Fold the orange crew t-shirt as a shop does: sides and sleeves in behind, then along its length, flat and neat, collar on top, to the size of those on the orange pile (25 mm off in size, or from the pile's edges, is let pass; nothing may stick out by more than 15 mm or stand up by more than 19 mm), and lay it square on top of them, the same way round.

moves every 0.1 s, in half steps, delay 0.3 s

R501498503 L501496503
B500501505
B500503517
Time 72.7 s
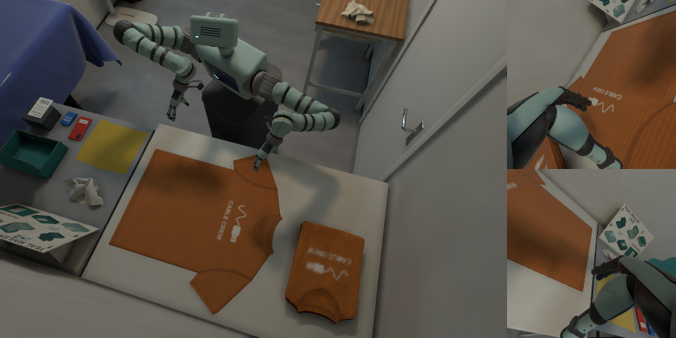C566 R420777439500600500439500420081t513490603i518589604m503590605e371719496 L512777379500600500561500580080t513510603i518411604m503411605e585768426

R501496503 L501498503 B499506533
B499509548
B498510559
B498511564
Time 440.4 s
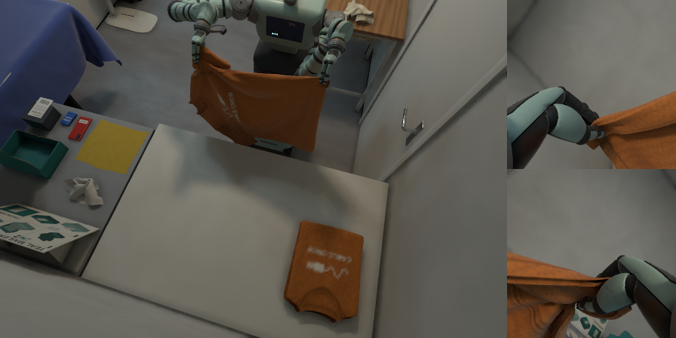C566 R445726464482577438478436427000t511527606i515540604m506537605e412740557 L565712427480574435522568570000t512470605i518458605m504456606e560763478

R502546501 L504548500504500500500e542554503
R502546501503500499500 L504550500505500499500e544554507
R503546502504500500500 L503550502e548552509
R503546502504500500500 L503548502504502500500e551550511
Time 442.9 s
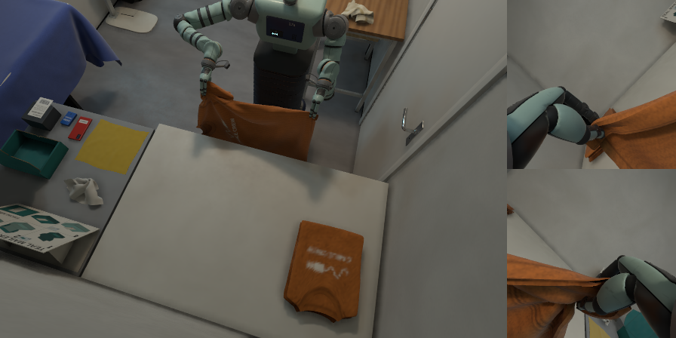C566 R445775464483582446476443421000t511527606i515540604m506537605e413764564 L565764427483582446524557579000t512470605i518458605m504456606e596807494

hold
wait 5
R497496489 L499500490
R493498475 L494502478
R494500471 L493504473
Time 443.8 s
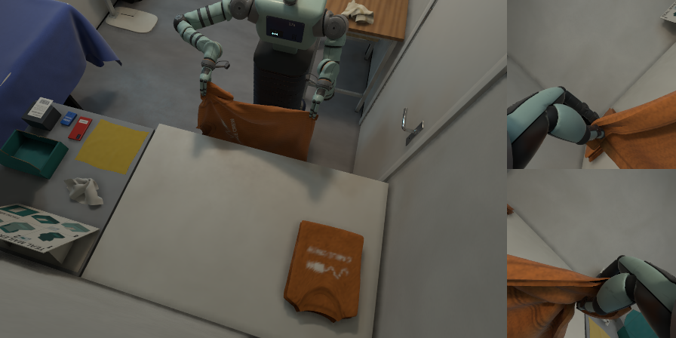C566 R445775463483582446476443421000t511527606i515540604m506537605e413764564 L565764427483582446524557579000t512470605i518458605m504456606e596807494

R493500473 L493504473
R493498473 L494502474
R493496473 L493500475
R493498473e506500478 L493502475
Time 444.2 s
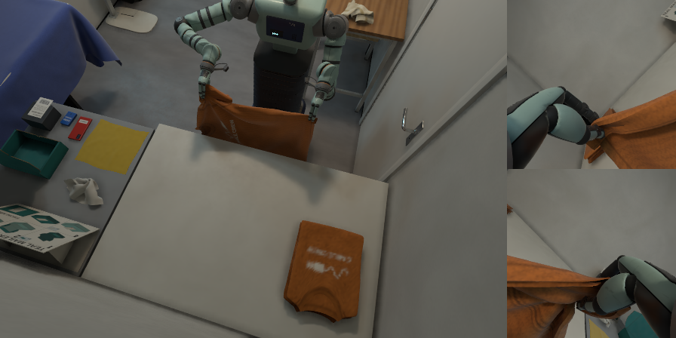C566 R444776460483582446476443421000t511527606i515540604m506537605e414765561 L564765424484583446524556579000t512470605i518458605m504456606e597806493

R493500473 L494502474
R493498473 L494502474
R493498473 L492502474
R493498473 L493502473
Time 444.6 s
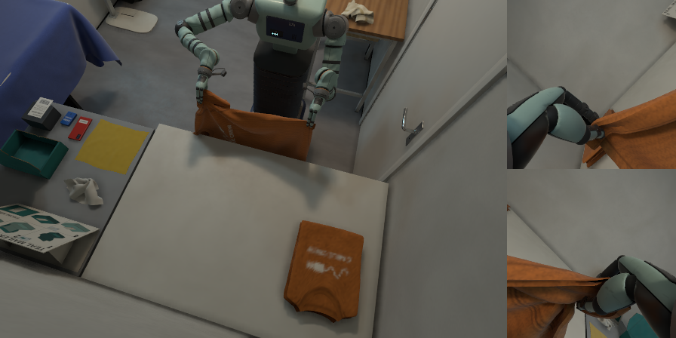C566 R442776452483582446476443421000t511527606i515540604m506537605e415766556 L561766416484583446524556579000t512470605i518458605m504456606e598804491

R493498473 L494502474
R490498473 L493502475
R493498473 L493502475
R493498473 L493502475
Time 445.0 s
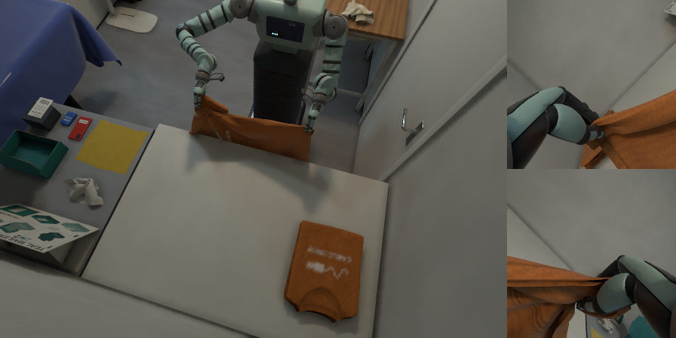C566 R439777445483582446476443421000t511527606i515540604m506537605e416767552 L559768410484583446524556579000t512470605i518458605m504456606e598802489

R493500473 L494502474
R493498473 L494502474
R493498473 L493502475
R493498473 L492502474500502500500
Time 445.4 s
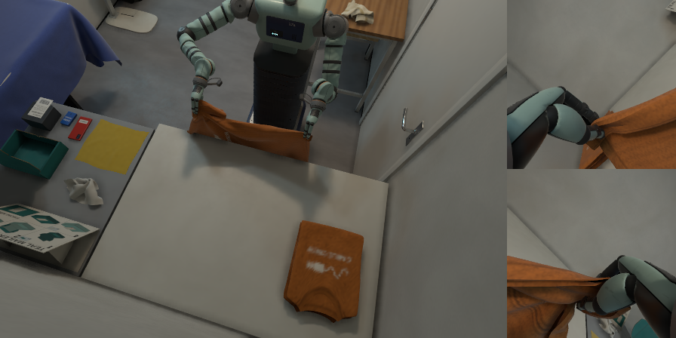C566 R437778439483583446476444421000t511527606i515540604m506537605e418768547 L558769404484583446524556579000t512470605i518458605m504456606e598800487

R493498473 L493502473
R493498473 L494502474
R492498474 L494500478
R496498486 L497498489
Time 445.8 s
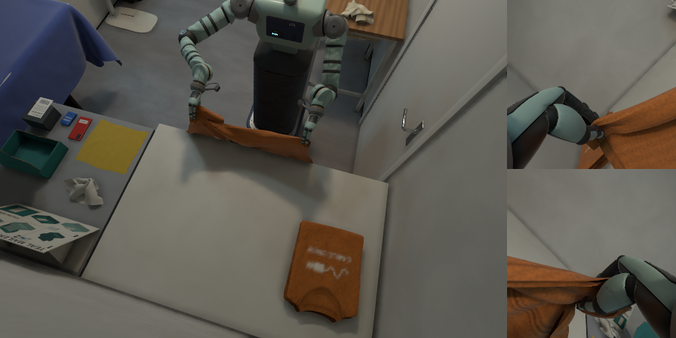C566 R435778433483582446476443421000t511527606i515540604m506537605e421768543 L556770398483583446524556579000t511470605i518458605m504456606e597797485

L501498498
hold
hold
hold
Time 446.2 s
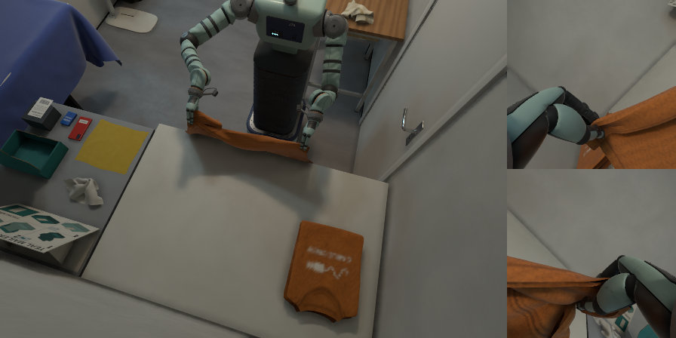C566 R433779426483582446476443421000t511527606i515540604m506537605e423768539 L554771392483583446525556579000t511470605i518458605m504456606e597795483

hold
R502496501501500498500 L500496500
hold
hold
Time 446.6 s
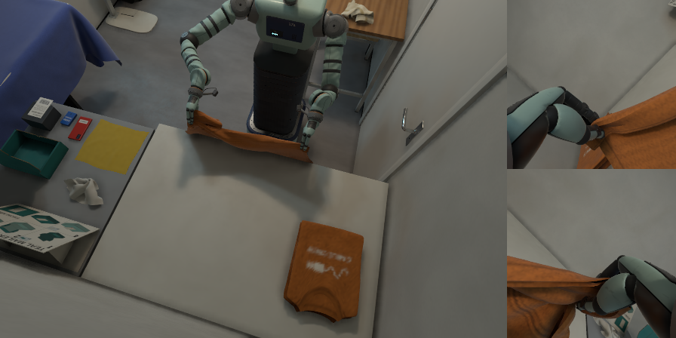C566 R433779426483582446476443421000t511527606i515540604m506537605e423768539 L554771392483583446524556579000t511470605i518458605m504456606e597795483

L501498503
hold
hold
hold
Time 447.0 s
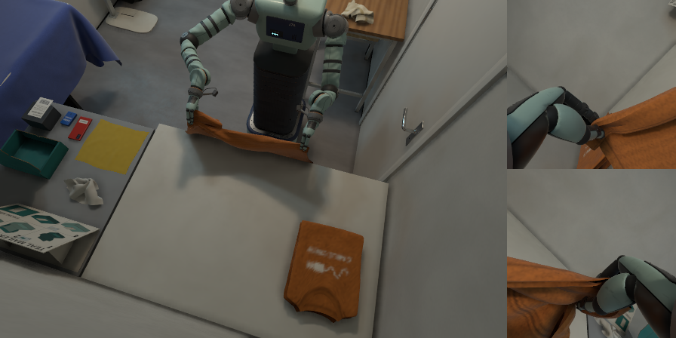C566 R433779426484583446476444421000t511527606i515540604m506537605e423768538 L554771392483583446524556579000t511470605i518458605m504456606e596794483

B505500500
B515500500
B526500499
R498504492 B537500499
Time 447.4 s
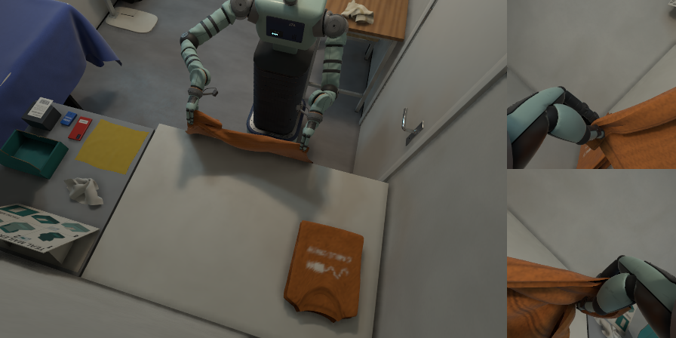C566 R433779426484583446476444421000t511527606i515540604m506537605e423768538 L554772392483583446524556579000t511470605i518458605m504456606e596795483

B546500499
B551499498
B554499498
B554500499
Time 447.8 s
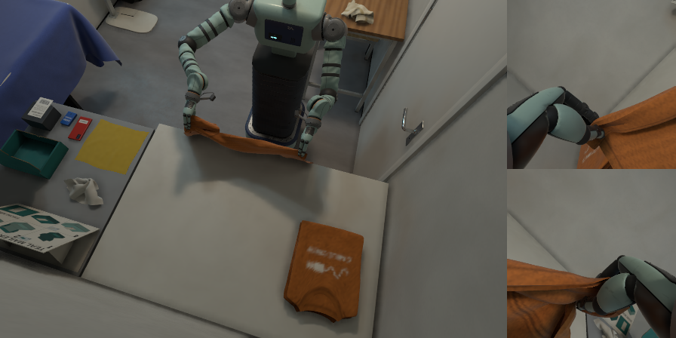C566 R430778417483583446475444421000t511527606i515540604m506537605e420768528 L551771382483583446525556579000t511470605i518458605m504456606e593794472

B552500499
B546500499
B538500499
B528500499
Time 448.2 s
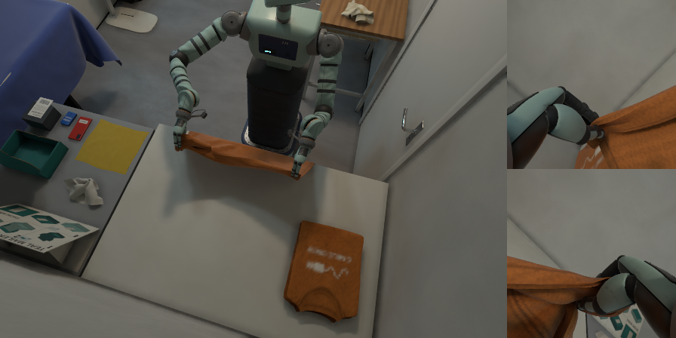C566 R422779394483583446475444421000t511527606i515540604m506537605e413768507 L542772359483583446525556579000t511470605i518458605m504456606e586794450

B517500499
hold
hold
hold
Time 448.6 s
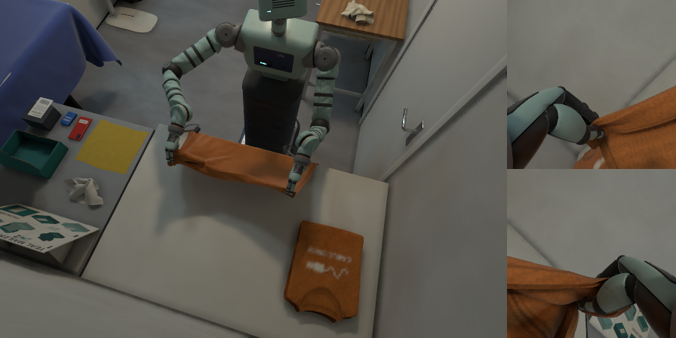C566 R416779378483583447475444421000t511527606i515540604m506537605e407768491 L537772342483583447525556579000t511470605i518458605m504456606e581795433

Li495529481
hold
hold
hold
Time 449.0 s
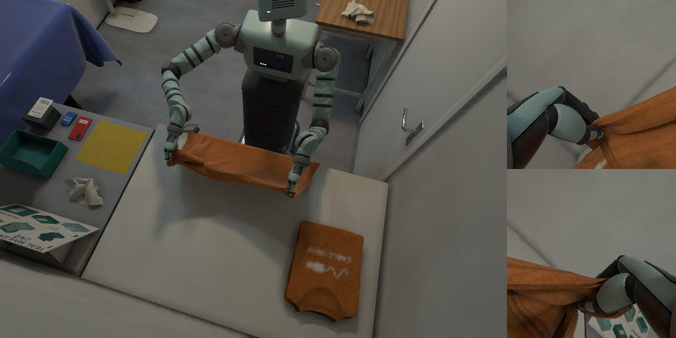C566 R416778378483583446475444421000t511527606i515540604m506537605e407768490 L537771342482582446525557578000t511470605i518458605m504456606e580795432

hold
hold
hold
hold
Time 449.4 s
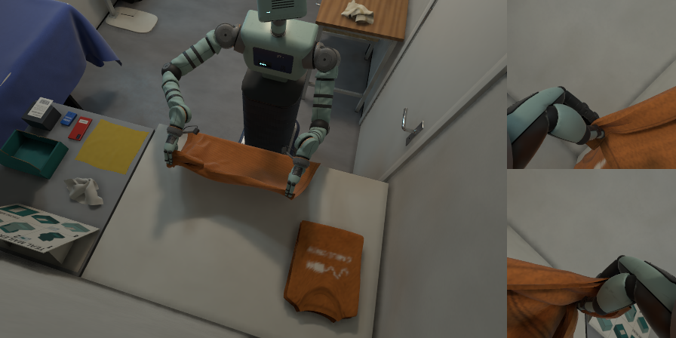C566 R416779377483583447475444421000t511527606i515540604m506537605e407768489 L536772341483583447525556579000t511470605i518458605m504456606e580795432

L502496501
hold
hold
hold
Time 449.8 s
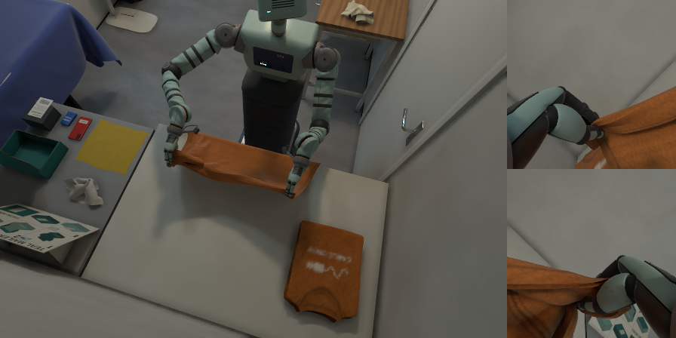C566 R416779377483583446475444421000t511527606i515540604m506537605e407768489 L536771341483583446525556579000t511470605i518458605m504456606e580795432

R500492493 L502500501
R498486483 L501506498
R499484481 L502508497503500499500
R499484481 L504506498
R498486480 L504504498
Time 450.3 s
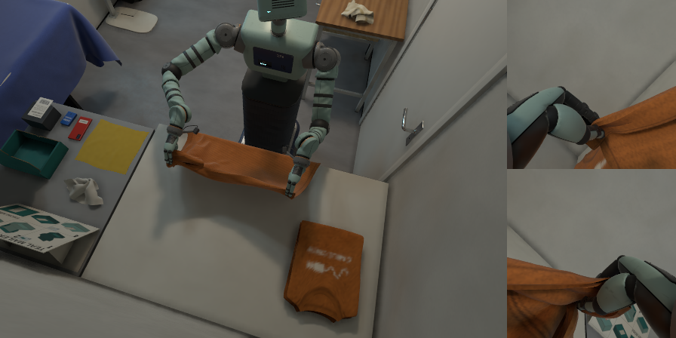C566 R416778376483583446475444421000t511527606i515540604m506537605e407768489 L536772341483583446525556579000t511470605i518458605m504456606e580795432

R498484480 L501506498503498499500
R498484480 L501506498
R498484480 L502504497
R497486482499498502500 L504504498
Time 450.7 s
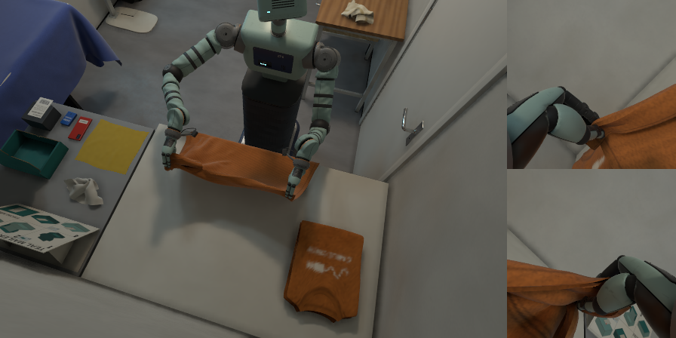C566 R415776371483583447475444421000t511527606i515540604m506537605e409766484 L537774340483583447526555579000t511470605i518458605m504456606e580795432

R498484483 L503506499501500498500
R499484481 L501506498503500499500
R499484481 L502506497
R498484480 L502506497
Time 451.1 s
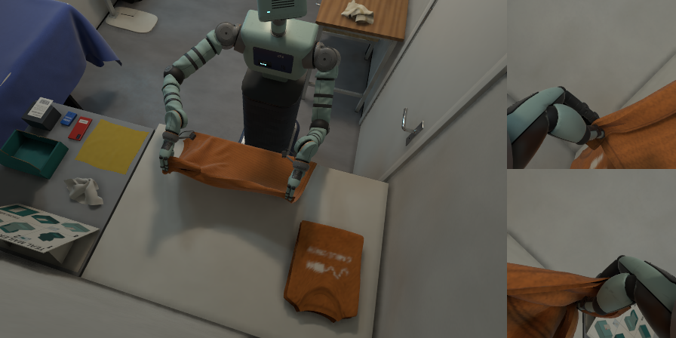C566 R414773366483583446475444421000t511527606i515540604m506537605e412764480 L537776339484584448525554580000t511470605i518458605m504456606e580795432

R498486483 L501504498501500498500
R500490493 L502502501
hold
hold
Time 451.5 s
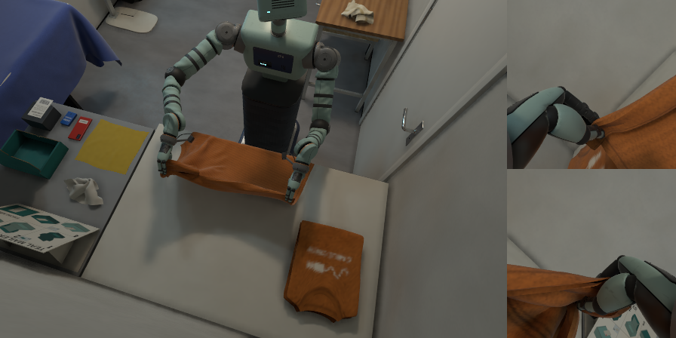C566 R414771362483583446476444421000t511527606i515540604m506537605e414761476 L537778338484585450525553581000t511470605i518458605m504456606e580794432

R501496503
hold
hold
B502500500
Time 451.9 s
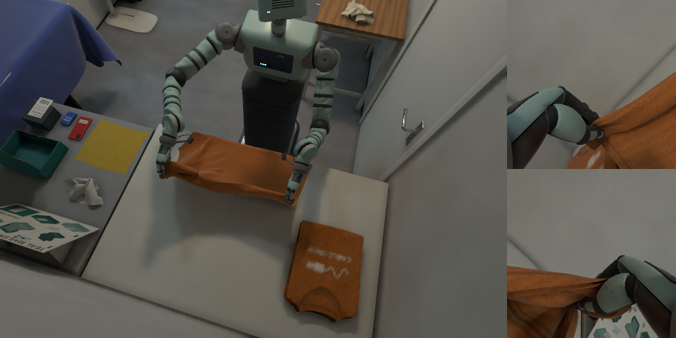C566 R413770360483583446476444421000t511527606i515540604m506537605e415761475 L537779338485585450526552581000t511470605i518458605m504456606e580794432

B509501500
B520501500
B532502500
B542503500
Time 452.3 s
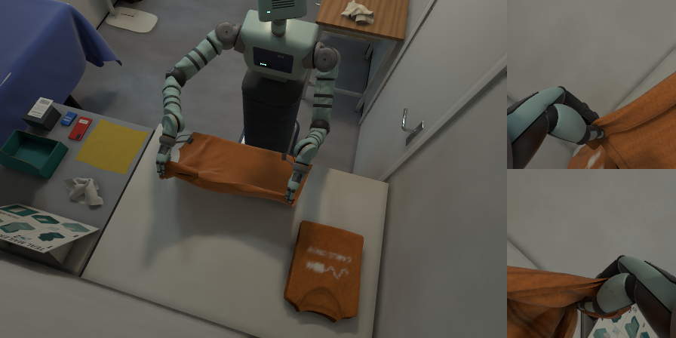C566 R413770360483582446476443421000t511527606i515540604m506537605e415761474 L537779338485585450526552581000t511470605i518458605m504456606e580794431

B549503500
B552503500
B550504500
B545503500
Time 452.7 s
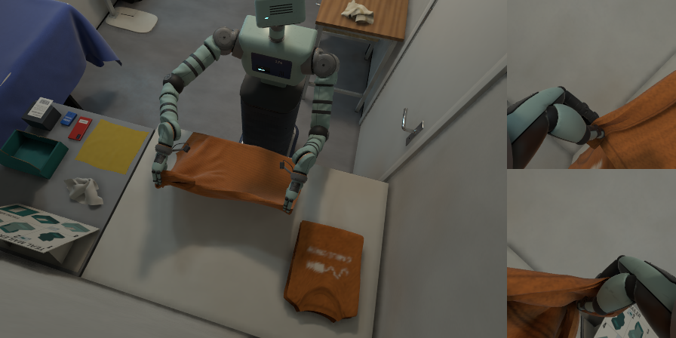C566 R410770347483582446476443421000t511527606i515540604m506537605e413761461 L534779325485585450526552581000t511470605i518458605m504456606e577794418

L504490509 B537502500
B526502500
B514501500
hold
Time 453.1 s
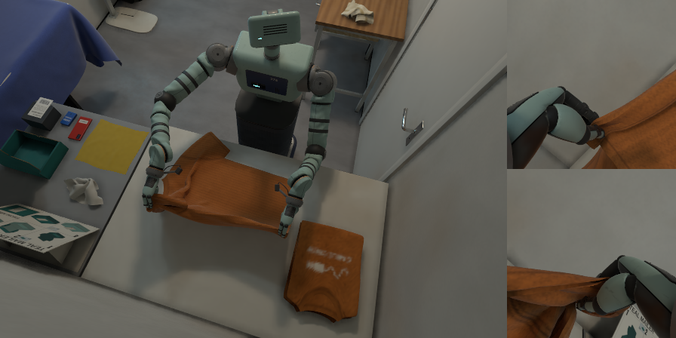C566 R405771325483583446476444421000t511527606i515540604m506537605e407761441 L529779303485585450526552581000t511470605i518458605m504456606e572795397

hold
hold
hold
hold
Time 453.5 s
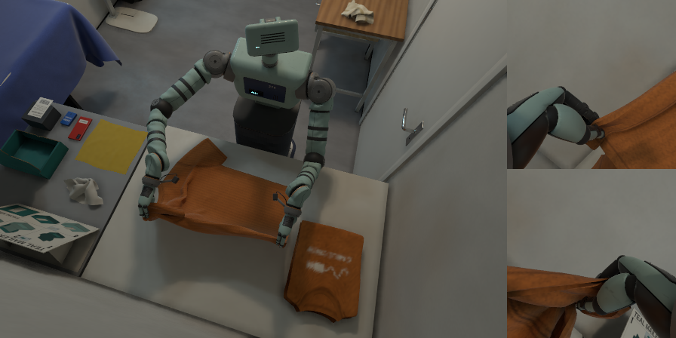C566 R403770318483583446476444421000t511527606i515540604m506537605e405761434 L527779296485585450526552581000t511470605i518458605m504456606e571795390

hold
hold
hold
hold
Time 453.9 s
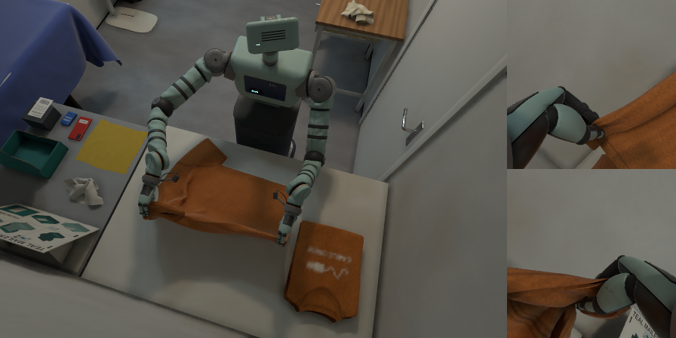C566 R403770319483583446476444421000t511527606i515540604m506537605e406761433 L527779296485585450526552581000t511470605i518458605m504456606e571794390

hold
hold
hold
hold
